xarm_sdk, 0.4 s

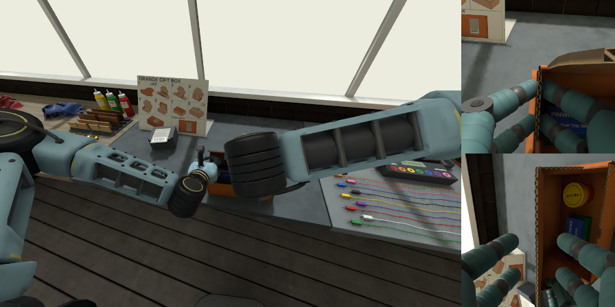R 433 -16 250, 75 -4 -66, -66 2 -75, 34, tips 19 -25 131, 19 25 131, -19 25 131, -19 -25 131. L 503 117 139, 90 -2 -44, -1 -100 2, 0, tips 19 7 129, 19 -6 130, -19 -7 130, -19 6 131. Base. Head 6 43. Camera 135 9 533, 73 7 -68, 10 -99 0
right.set_servo_cartesian([432.9, -15.6, 250.5, -131.0, -0.5, -92.4])
right.set_gripper_position(257)
right.move_thumb(18.8, -24.9, 130.8)
right.move_index(18.6, 25.0, 131.1)
right.move_middle(-18.6, 25.1, 131.1)
right.move_ring(-18.6, -25.1, 131.3)
left.set_servo_cartesian([503.1, 117.4, 138.5, 177.6, -63.7, 1.6])
left.set_gripper_position(0)
left.move_thumb(18.8, 7.0, 129.2)
left.move_index(18.6, -5.6, 130.4)
left.move_middle(-18.6, -7.1, 130.3)
left.move_ring(-18.6, 5.9, 130.9)
base.move(0.0, 0.0, 0.0)
head.move(5.7, 42.9)

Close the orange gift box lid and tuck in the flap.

right.set_servo_cartesian([435.4, -16.8, 250.0, -131.0, -0.6, -92.4])
right.set_gripper_position(254)
right.move_thumb(18.8, -24.4, 130.9)
right.move_index(18.6, 24.9, 131.1)
right.move_middle(-18.6, 25.0, 131.1)
right.move_ring(-18.6, -25.2, 131.2)
left.set_servo_cartesian([504.1, 117.5, 135.7, 178.5, -62.6, 0.8])
left.move_thumb(17.8, -8.0, 122.2)
left.move_index(18.6, 23.1, 112.5)
left.move_middle(-17.6, 22.9, 109.3)
left.move_ring(-17.6, -23.1, 110.9)
base.move(0.2, 0.0, 0.0)
